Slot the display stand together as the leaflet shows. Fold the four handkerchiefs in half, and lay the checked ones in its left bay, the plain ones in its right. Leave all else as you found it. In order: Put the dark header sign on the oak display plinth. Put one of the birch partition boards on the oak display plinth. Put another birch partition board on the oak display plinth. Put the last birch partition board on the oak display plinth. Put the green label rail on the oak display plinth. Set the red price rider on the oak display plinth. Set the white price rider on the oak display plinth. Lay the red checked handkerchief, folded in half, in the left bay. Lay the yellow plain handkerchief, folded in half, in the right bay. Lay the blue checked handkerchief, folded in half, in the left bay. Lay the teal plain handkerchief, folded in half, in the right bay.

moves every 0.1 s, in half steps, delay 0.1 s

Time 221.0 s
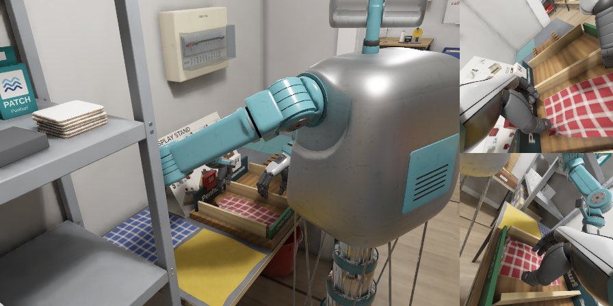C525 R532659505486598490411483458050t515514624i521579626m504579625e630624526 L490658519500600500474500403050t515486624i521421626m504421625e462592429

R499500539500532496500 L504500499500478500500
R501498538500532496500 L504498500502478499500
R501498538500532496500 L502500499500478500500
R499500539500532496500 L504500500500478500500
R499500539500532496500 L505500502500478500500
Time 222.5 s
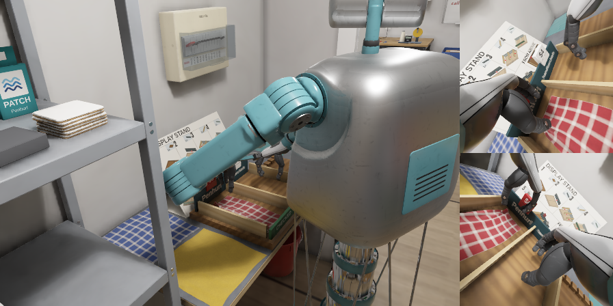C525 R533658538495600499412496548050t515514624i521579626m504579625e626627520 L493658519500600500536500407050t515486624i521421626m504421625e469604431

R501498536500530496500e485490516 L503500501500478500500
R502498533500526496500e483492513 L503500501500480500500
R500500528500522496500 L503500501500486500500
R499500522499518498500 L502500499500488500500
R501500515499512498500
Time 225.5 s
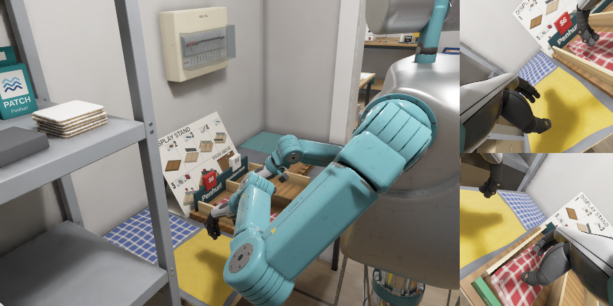C525 R513658482500600500405500530050t515514624i521579626m504579625e603625499 L491658438500600500587500451050t515486624i521421626m504421625e512608352

B488512556
B490510547
B493507537
L501500502 B496505525
B498503512
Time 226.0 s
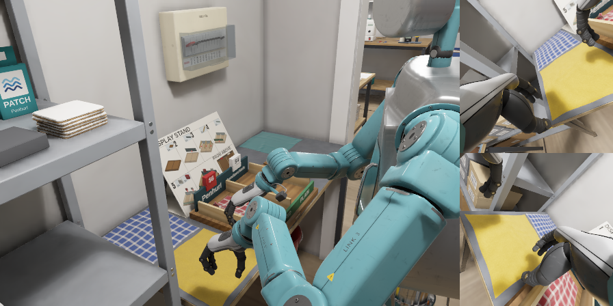C525 R505658458500600500401500514050t515514624i521579626m504579625e592625490 L492658412500600500594500466050t515486624i521421626m504421625e527608330

hold
hold
hold
hold
hold
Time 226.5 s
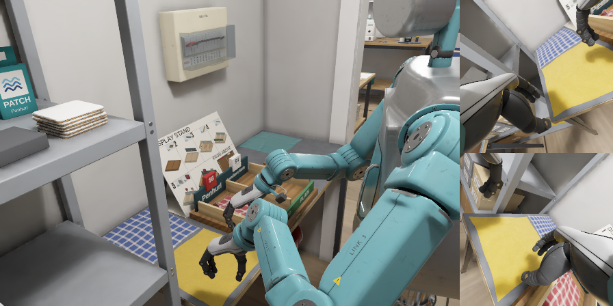C525 R505658458500600500401500513050t515514624i521579626m504579625e591625490 L492658411500600500594500466050t515486624i521421626m504421625e527608330

R502504499500504500500 L499504503500502500500
R504510500500508500500 L496510506500504500500
R506520500500514500500 L490518508500508500500
R510528498501518502500 L487526511501510502500
R513534500501524502500 L484532514501514502500
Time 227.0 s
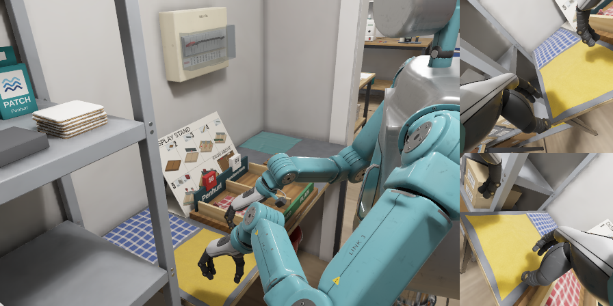C525 R506662458499600500403499523050t515514624i521579626m504579625e594627487 L490661413499600500592501462050t515486624i521421626m504421625e527608331

R515538499501528502500 L481536518500516500500
R515540499501530502500 L480538520500516500500
R513540500500530500500 L481538518501516502500
R511538500500524500500 L483538517503516501500
R509538501503518501500 L484540514503514501500
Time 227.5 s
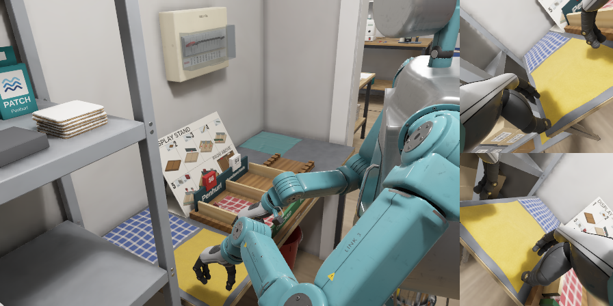C525 R510672458499600500412499547050t515514624i521579626m504579625e598630479 L485672418499600501585501448050t515486624i521421626m504421625e526610335

R506538500500510500500 L491540510501510502500
R504534499500504500500 L496538506
R502528499 L499534503
R500524500 L500526500
R500516500 L499518498
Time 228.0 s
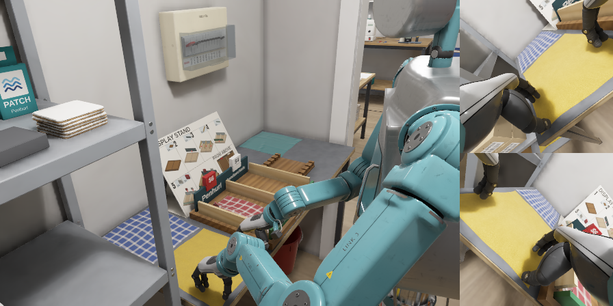C525 R511681458499600501414498551050t515514624i521579626m504579625e599630477 L483681419498600501583502444050t515486624i521421626m504421625e527612338

R500510500 L500510500
L500504500
hold
hold
R500502500 L500502500
R500504500 L500504500
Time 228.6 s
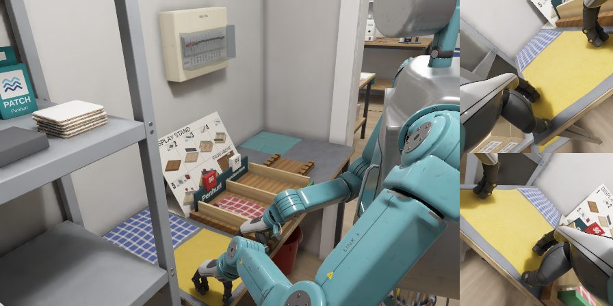C525 R511682458499600501414498551050t515514624i521579626m504579625e599630477 L483682419498600501583502444050t515486624i521421626m504421625e528613339

R500504500 L500504500
R499504498 L500504500
R499504498 L500506500
R500504500 L500506500
R501506502 L500508500
